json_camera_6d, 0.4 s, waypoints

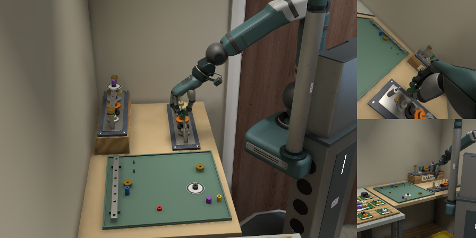R 16 -24 1501, 0 87 49, -100 4 -9, 6, tips 16 35 125, 24 55 125, 7 56 126. Base. Camera 1641, 0 -87 -49
{"arm": {"position": [0.016, -0.024, 1.501], "rotation": [0.097, 0.487, -0.868, -0.995, 0.044, -0.087], "gripper": 0.006, "thumb": [0.016, 0.035, 0.125], "index": [0.024, 0.055, 0.125], "middle": [0.007, 0.056, 0.126]}, "base": [0.000, 0.000, 0.000]}

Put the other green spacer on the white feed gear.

{"arm": {"position": [0.021, -0.029, 1.531], "rotation": [0.038, 0.496, -0.867, -0.999, 0.018, -0.033], "gripper": 0.000, "thumb": [0.015, 0.040, 0.123], "index": [0.024, 0.052, 0.125], "middle": [0.007, 0.053, 0.124]}, "base": [0.000, 0.000, 0.000]}
